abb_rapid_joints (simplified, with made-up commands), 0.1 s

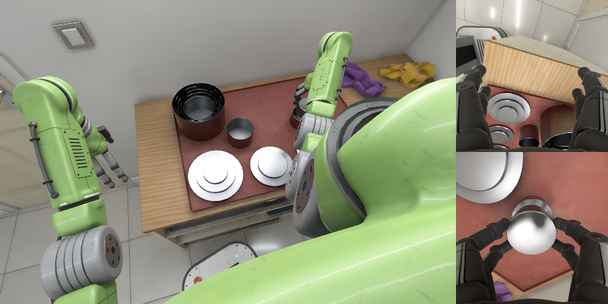R joints 49 31 26 50 130 135 43, 445 -614 124, 0 0 -100, 79 62 0, 59, tips 19 -38 146, 18 37 146, -18 37 146, -18 -38 146. L joints -10 -6 82 42 106 164 -65, 515 120 219, 0 0 -100, 100 0 0, 126, tips 18 74 147, 18 -74 147, -18 -74 147, -18 74 147. Torso joints 796. Base. Head -30 60. Camera 92 -36 776, 43 -25 -87, -50 -87 0
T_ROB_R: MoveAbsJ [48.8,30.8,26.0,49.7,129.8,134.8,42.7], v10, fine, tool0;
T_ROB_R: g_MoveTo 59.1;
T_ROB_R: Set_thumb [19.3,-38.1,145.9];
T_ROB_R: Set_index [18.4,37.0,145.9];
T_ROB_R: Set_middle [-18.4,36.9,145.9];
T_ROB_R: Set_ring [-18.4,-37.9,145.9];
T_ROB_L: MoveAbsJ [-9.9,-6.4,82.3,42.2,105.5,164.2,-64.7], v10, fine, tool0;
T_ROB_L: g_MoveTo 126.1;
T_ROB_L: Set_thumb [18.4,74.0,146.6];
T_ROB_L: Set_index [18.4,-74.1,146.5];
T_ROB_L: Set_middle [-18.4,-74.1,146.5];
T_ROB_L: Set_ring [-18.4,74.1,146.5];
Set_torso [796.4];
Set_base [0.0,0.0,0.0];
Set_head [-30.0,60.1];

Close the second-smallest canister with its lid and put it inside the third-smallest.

T_ROB_R: MoveAbsJ [48.9,30.9,22.4,50.4,133.3,129.8,46.3], v150, fine, tool0;
T_ROB_R: g_MoveTo 44.3;
T_ROB_R: Set_thumb [17.8,-13.2,139.3];
T_ROB_R: Set_index [19.4,1.5,135.2];
T_ROB_R: Set_middle [-17.4,0.2,135.1];
T_ROB_R: Set_ring [-17.4,-1.0,135.1];
T_ROB_L: MoveAbsJ [-10.0,-6.4,82.2,42.2,105.5,164.1,-64.7], v10, fine, tool0;
Set_base [0.0,0.1,0.0];
